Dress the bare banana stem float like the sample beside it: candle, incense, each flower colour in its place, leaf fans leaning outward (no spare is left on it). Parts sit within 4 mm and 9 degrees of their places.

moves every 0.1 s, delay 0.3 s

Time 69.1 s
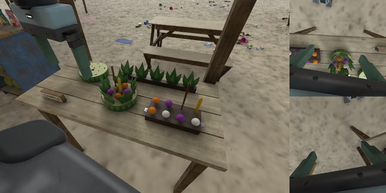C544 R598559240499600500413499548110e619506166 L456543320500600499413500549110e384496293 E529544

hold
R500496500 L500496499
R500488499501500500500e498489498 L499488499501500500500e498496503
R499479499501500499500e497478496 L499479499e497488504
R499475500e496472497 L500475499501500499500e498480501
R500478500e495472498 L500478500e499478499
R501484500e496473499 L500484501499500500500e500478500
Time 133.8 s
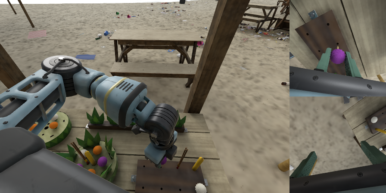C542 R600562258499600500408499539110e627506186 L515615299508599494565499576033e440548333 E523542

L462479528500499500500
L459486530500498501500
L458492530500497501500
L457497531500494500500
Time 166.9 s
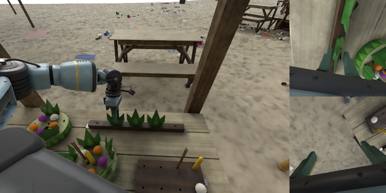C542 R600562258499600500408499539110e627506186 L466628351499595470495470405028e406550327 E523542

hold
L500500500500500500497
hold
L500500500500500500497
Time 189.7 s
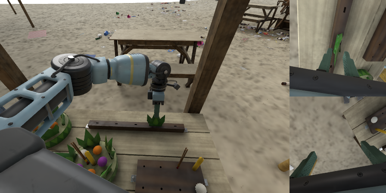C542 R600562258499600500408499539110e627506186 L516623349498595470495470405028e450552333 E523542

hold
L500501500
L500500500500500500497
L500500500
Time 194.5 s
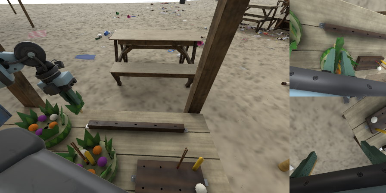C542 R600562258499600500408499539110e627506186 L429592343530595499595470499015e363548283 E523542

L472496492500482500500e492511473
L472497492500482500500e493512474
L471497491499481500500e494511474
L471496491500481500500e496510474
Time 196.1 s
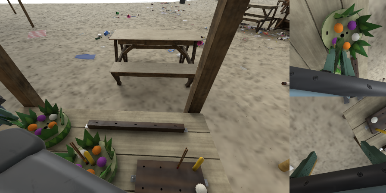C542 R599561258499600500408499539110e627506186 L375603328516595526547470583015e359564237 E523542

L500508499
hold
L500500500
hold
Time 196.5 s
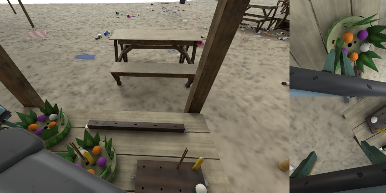C542 R599561258499600500408499539110e627506185 L373613326515595526544470584015e359565235 E523542

hold
L500502501500499501500
L501504501501499501500
L501505502
L500505502501499501500
L500505501
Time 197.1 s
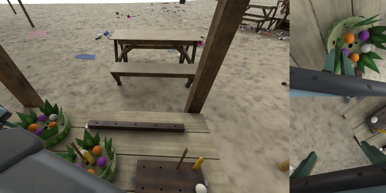C542 R599561258499600500408499539110e627506185 L373614327514595527544470584015e359565235 E523542

L500506500
L500506500
L500506500
L501507500e502505499
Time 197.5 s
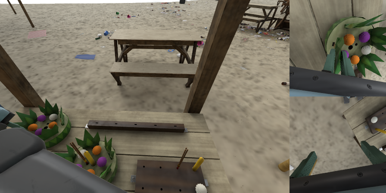C542 R599561258499600500408499539110e627506185 L373616327513595528544469585015e359565235 E523542

L501509500
L500510500
L500510500
L500508500
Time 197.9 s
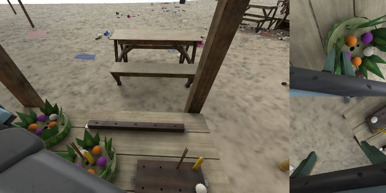C542 R599561258499600500408499539110e627506186 L373620327513595528544469585015e360566235 E523542

L500507500
hold
hold
hold
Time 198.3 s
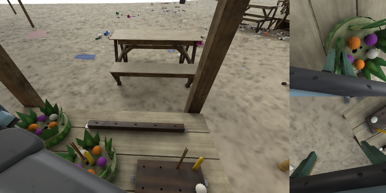C542 R599561258499600500408499539110e627506186 L373623327513595528544469585015e360567235 E523542

L501503500500500500513
hold
hold
hold
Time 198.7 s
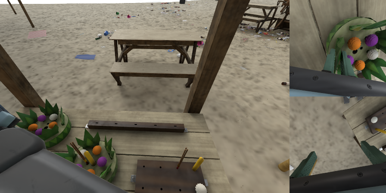C542 R599561258499600500408499539110e627506186 L373624327513595528544469585024e360567235 E523542

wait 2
L499492498
L497482495e501499495
L496468490e502497490
L496458488e501494489
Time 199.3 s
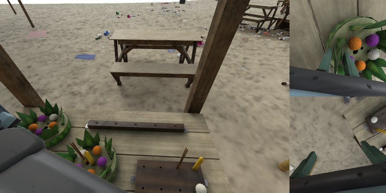C542 R599561258499600500408499539110e627506185 L373623327513595528544469585028e360566235 E523542

L501456488499501500500e500493494
L509458491499502499500
L524465496499503500500
L538471501500506500500e496493515
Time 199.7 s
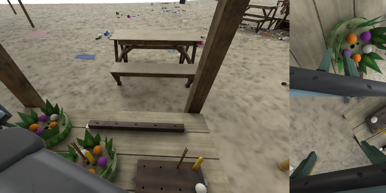C542 R600562258499600500408499538110e627506186 L372607323513595528544469584028e360565231 E523542

L547479505499509500500e494493522
L552483507499512500500e494492530
L553488508498515501500e494490537
L553491508498517501500e496490542
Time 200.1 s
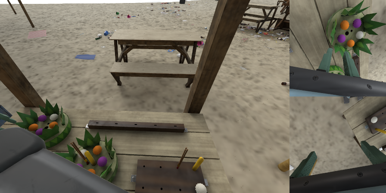C542 R600562258499600500408499539110e627505186 L384595322514595526550470581028e358562236 E523542

L549491508498518501500e497489542
L545494507498518501500
L542495507499519501500
L541497505499519502500
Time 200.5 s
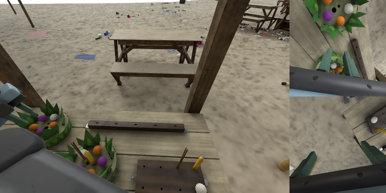C542 R600562258499600500408499538110e627505186 L407590325518596520568473568028e357557254 E523542

L540496504499519502500
L540496504499519502500
L540496504499518501500
L540495502499519501500
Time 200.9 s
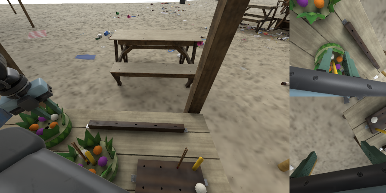C542 R600562258499600500408499539110e627506186 L426588327520597512585477547028e359550273 E523542

L540495501499519502500
L540496500499519502500
L540496499500518502500
L540495497500518502500e529485537
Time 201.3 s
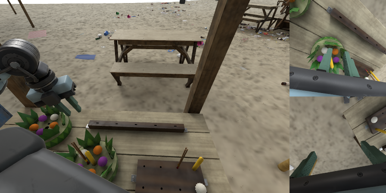C542 R600562258499600500408499539110e627506186 L443586328520598505596480521028e367544291 E523542

L540495496500519502500e532484535
L539496496500519502500e533486532
L539496494501519502500e536487530
L539496493501518502500
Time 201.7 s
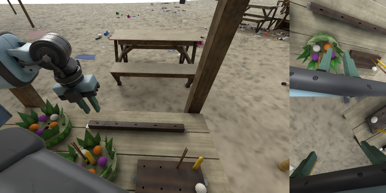C542 R600562258499600500408499538110e627506186 L463584327516599498598484490028e380538308 E523542

L538496492500518502500
L538495491501519502500
L538496490501519502500
L538496489501519502500
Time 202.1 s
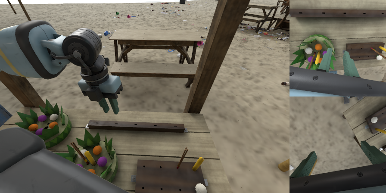C542 R599562258499600500408499539110e627505186 L478582324512599496593487466028e397532320 E523542

L538496488501519502500e543490514
L538495486501518501500e544488510
L537495486502518501500
L537496485502519501500
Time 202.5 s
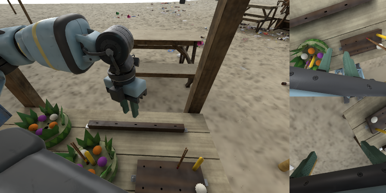C542 R599562258499600500408499539110e627505186 L496580319506600494577491437028e416528328 E523542

L537498485502519501500
L538499485502518501500
L541502483502518501500
L544504481502518501500
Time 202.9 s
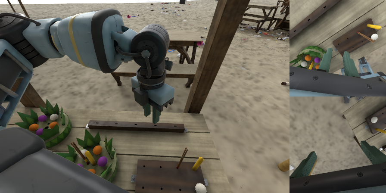C542 R600562258499600500408499539110e627506186 L511579313503600495559494420028e436525331 E523542

L546510481502517501500
L547517481502515501500e551505489
L542528483502512500500e545512489
L535536486501509500500e537518490
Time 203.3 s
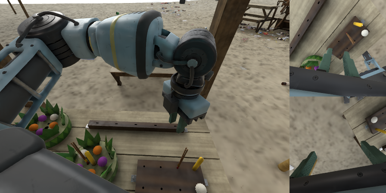C542 R600562258499600500408499539110e627506186 L532581304500600498532498405028e458526329 E523542

L523540491500506500500
L513538495501504499500
L506530498
L502519500
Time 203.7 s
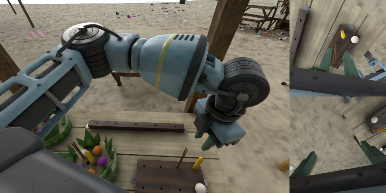C542 R600562258499600500408499539110e627506186 L547595298498600499518500402028e475533324 E523542

L500509501
hold
hold
L501504499
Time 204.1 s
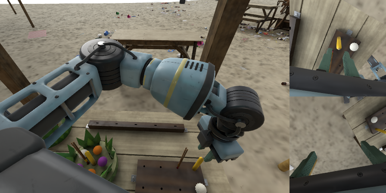C542 R600562258499600500408499539110e627506186 L549604297499600500516500401028e477538324 E523542

L502508498
L502513498
L501516499
L500519499
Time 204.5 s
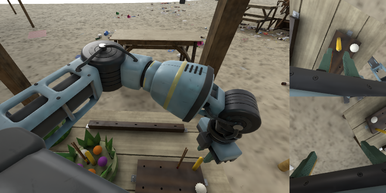C542 R600562258499600500408499539110e627506186 L549607297500600500516500401028e478539324 E523542

L500519499
L500515500
L500509500
L500504500
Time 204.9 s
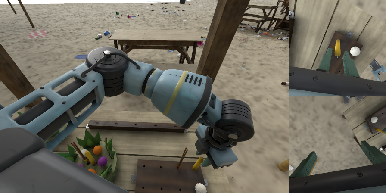C542 R600562258499600500408499539110e627506186 L549614296500600500516500401028e479543324 E523542

hold
hold
L500500500500500500497
hold
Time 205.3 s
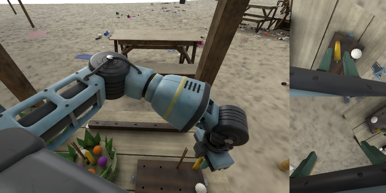C542 R600562258499600500408499539110e627506186 L549616296500600500516500401028e479545324 E523542

L500500500500500500497
hold
L500500500500500500497
hold
L500500500500500500497
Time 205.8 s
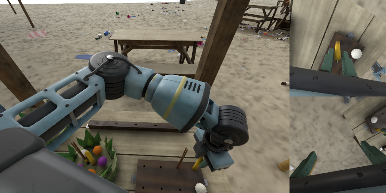C542 R600562258499600500408499539110e627506186 L549616296500600500516500401021e479545324 E523542

hold
L500499500500500500497
hold
hold
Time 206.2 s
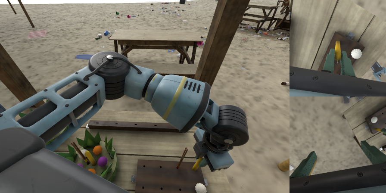C542 R600562258499600500408499539110e627506186 L549616296500600500516500401015e479545324 E523542

hold
L500500501500500500497
hold
hold
hold
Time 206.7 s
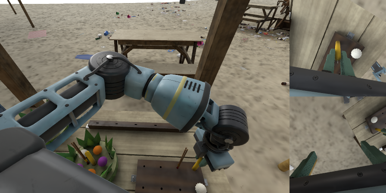C542 R600562258499600500408499539110e627506186 L549616296500600500516500401014e479545324 E523542

L500493500
L500483500
L499468500
L497458502
L490453509
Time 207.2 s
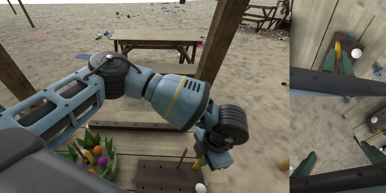C542 R600562258499600500408499539110e627506186 L549613297500600500516500401014e479543324 E523542

L482456517499500500500
L475462524
L469470530e463483510
L465478533
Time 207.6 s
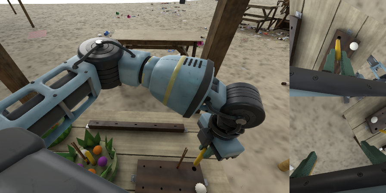C542 R600562258499600500408499539110e627506186 L545594301500600500516500401014e472533326 E523542

L463483535
L462487536
L462491536
L462494536
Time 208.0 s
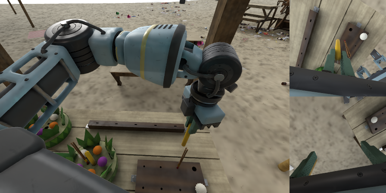C542 R600562258499600500408499539110e627506186 L530583315500600500516500401014e454528330 E523542

L462495536
L460497536e460500498
L459498535
L457497532
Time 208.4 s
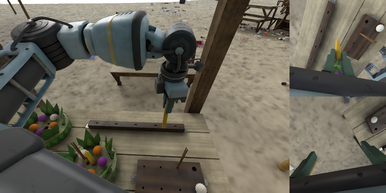C542 R600562258499600500408499539110e627506186 L514579331500600500516500401014e437529331 E523542

L455497529
L454497526
L452497523
L450496519
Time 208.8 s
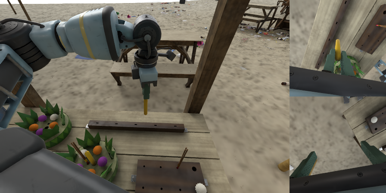C542 R600562258499600500408499539110e627506186 L495578345500600500516499401014e420530329 E523542

L449496515
L449497511e462502481
L448497508
L448497505
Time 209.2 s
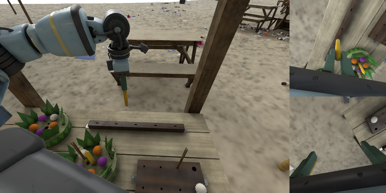C542 R600562258499600500408499539110e627506186 L473577354500600500516500401014e403533324 E523542

L447497501
L447497497
L447497494501499500500
L447497491
